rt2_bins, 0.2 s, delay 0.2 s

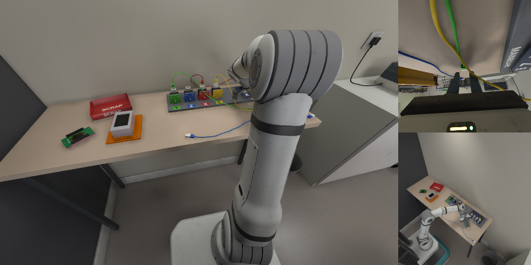R 477 -282 31, -25 -73 -64, 95 -33 1, 22. Base. Head -10 45. Camera 4 135 400, 70 -13 -71, -18 -98 0

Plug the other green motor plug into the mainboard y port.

0 128 128 125 128 128 128 204 128 128 128 128 128
